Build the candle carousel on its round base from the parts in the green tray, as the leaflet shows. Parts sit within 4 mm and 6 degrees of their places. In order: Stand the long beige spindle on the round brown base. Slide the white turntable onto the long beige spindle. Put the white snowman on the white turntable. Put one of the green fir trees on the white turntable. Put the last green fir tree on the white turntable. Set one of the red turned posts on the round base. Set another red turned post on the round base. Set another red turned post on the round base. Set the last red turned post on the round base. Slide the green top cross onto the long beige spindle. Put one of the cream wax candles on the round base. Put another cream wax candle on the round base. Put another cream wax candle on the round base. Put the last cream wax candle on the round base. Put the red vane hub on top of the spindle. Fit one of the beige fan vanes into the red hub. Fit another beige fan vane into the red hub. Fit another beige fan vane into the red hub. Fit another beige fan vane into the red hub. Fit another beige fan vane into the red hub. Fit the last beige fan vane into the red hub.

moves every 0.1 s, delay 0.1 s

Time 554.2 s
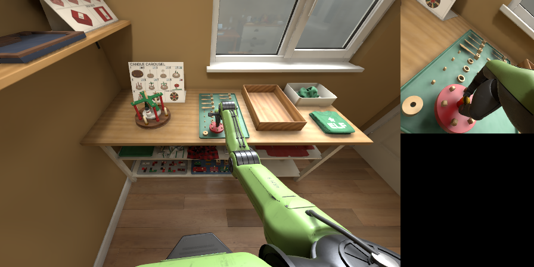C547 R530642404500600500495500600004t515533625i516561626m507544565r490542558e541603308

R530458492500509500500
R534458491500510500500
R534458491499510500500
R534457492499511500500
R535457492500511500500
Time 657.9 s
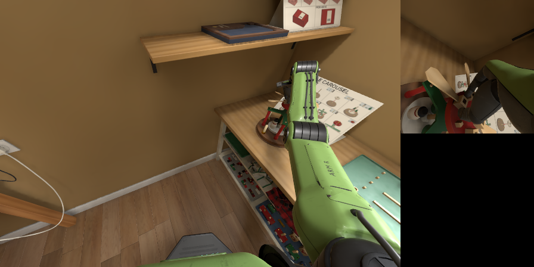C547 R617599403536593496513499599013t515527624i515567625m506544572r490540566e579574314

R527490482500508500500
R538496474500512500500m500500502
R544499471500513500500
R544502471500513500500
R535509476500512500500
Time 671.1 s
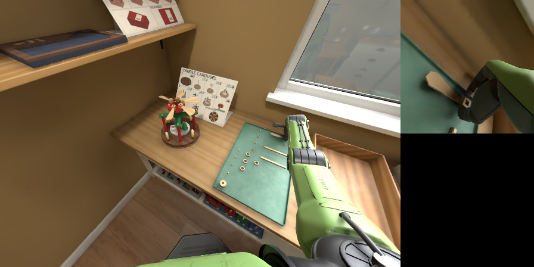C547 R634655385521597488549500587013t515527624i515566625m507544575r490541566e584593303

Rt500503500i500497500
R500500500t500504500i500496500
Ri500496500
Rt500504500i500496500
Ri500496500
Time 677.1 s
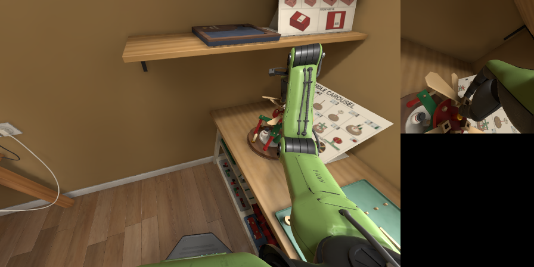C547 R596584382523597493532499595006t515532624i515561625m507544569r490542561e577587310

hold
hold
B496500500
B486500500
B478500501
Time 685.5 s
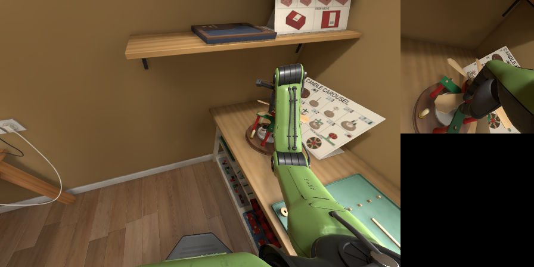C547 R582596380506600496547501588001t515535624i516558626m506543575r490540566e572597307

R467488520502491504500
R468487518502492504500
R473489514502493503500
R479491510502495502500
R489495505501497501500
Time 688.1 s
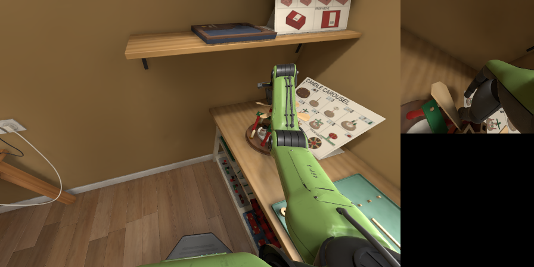C547 R592604402526597497515500599012t515527624i515565626m506544575r490540566e569586313

R492500493
R493499494
R497497498
R500495501
R502495502
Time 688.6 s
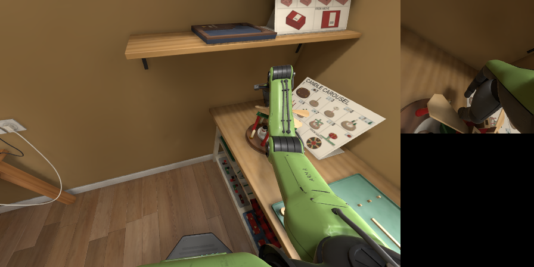C547 R589603400526597497514500599012t515527624i515565626m506544575r490540566e569588313

hold
hold
hold
R500491500
R503482501
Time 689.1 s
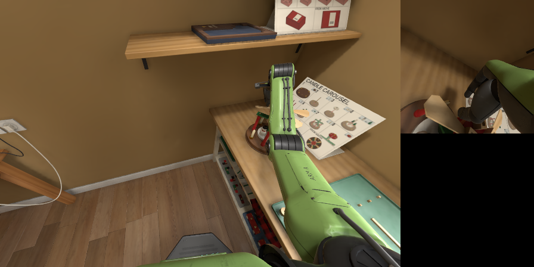C547 R590601400526597496514500599012t515527624i515565626m506544575r490540566e569586313

R516482503500501500500
R530489505500504500500
R540495507500505500500
R542500507500504500500
R533508505500503500500
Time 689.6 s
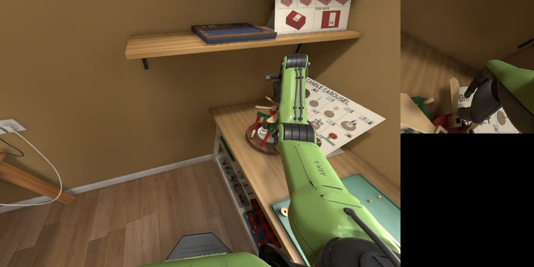C547 R605596403525597494519501598012t515527624i515565626m506544575r490540566e574574315

R521515502501503500500
R513514500501503499500
R510509497
R508503496500502500500
R507500496500502500500
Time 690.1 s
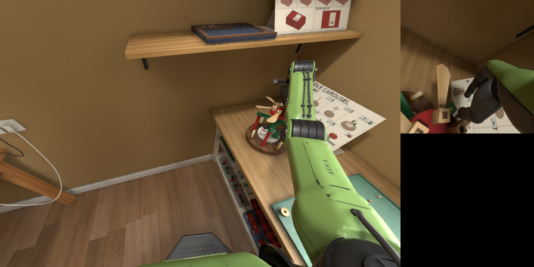C547 R613601403525597494524500597012t515527624i515565626m506544575r490540566e577574315

R502497499
R497495501500499500500
R496495502
hold
hold
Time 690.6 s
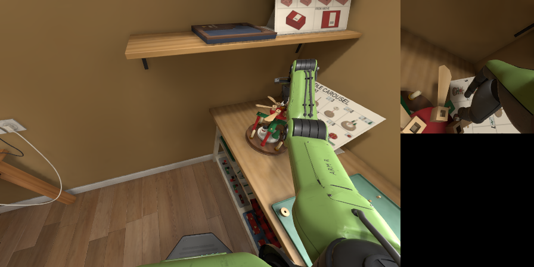C547 R613600403525597494524500597012t515527624i515565626m506544575r490540566e577573315

hold
hold
R500492500500499500500
R500483500
R500469499500497500500
R499461499500496500500
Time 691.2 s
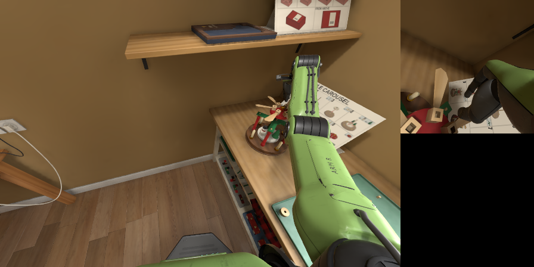C547 R613593403525597494522500598012t515527624i515565626m506544575r490540566e577569316

R499461499500496500500
R500469499500496500500
R500481500
R500493500500499500500
hold
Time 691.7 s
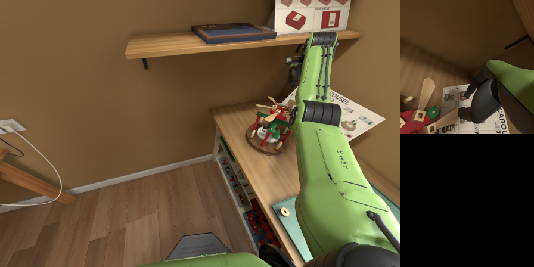C547 R613580403525597496516500599012t515527624i515565626m506544575r490540566e577559317

hold
hold
hold
hold
hold
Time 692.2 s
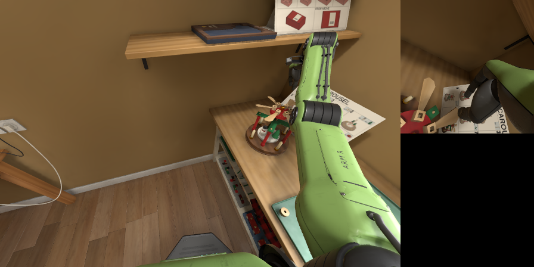C547 R613580403525597496516500599012t515527624i515565626m506544575r490540566e577560317

hold
hold
hold
hold
hold
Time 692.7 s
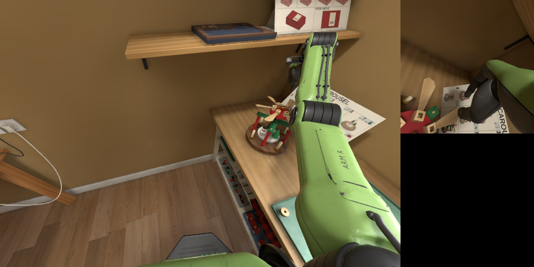C547 R613580403525597496516500599012t515527624i515565626m506544575r490540566e577560317

done
